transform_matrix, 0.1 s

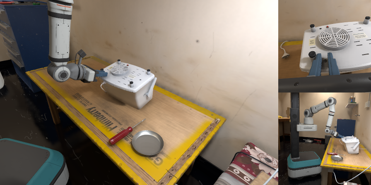R 438 -375 168, 82 -46 -33, -50 -87 -1, 14. Base. Camera -262 -711 528, 83 18 -52, 23 -97 4
matrix: 0.282 -0.495 0.821 0.438 -0.174 -0.869 -0.464 -0.375 0.943 -0.012 -0.331 0.168; gripper: 0.014
base: 0.000 0.000 0.000

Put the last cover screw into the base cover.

matrix: 0.283 -0.495 0.821 0.434 -0.175 -0.869 -0.464 -0.373 0.943 -0.013 -0.333 0.174
